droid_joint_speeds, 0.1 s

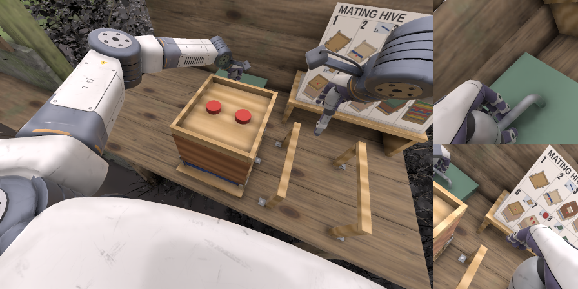R joints 105 46 -89 128 -111 90 -93, 479 -136 264, -1 1 -100, 100 -10 -1, 96, tips 15 -12 123, 21 106 124, 4 106 125, -12 107 122, -28 104 102. L joints 90 24 -110 59 82 -36 29, 763 152 90, 5 -1 -100, -96 27 -5, 13, tips 16 -32 124, 21 -59 126, 4 -61 125, -13 -59 122, -28 -64 109. Torso joints 653. Base. Head 19 57. Camera 117 22 572, 52 17 -84, 32 -95 0

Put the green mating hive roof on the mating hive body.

[-0.06, 0.71, 0.03, 0.03, -0.01, -0.24, -0.63, 0.00, 0.000, 0.000, 0.000, 0.000, 0.000, 0.000, 0.000, 0.000, 0.000, 0.000, 0.000, 0.000, 0.000, 0.000, 0.000, 0.00, 0.00, 0.00, 0.01, 0.00, 0.00, 0.01, 0.94, -0.010, -0.021, 0.000, 0.000, -0.042, 0.001, 0.000, 0.015, 0.000, 0.000, 0.018, 0.001, 0.010, 0.016, 0.000, 0.000, 0.000, 0.000, 0.00, 0.00, 0.00]
